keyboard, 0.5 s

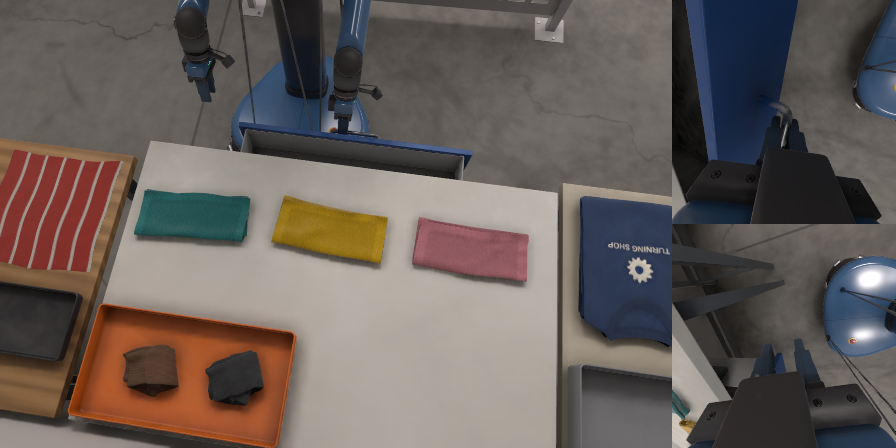R -382 1209 798, -4 96 -27, 14 27 95, 30. L 2 1296 716, -7 89 -45, 12 45 88, 12. Base. Camera 2039, -1 95 32, 100 1 0

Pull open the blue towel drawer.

L> d7 f1 w47 i7 l1 x12
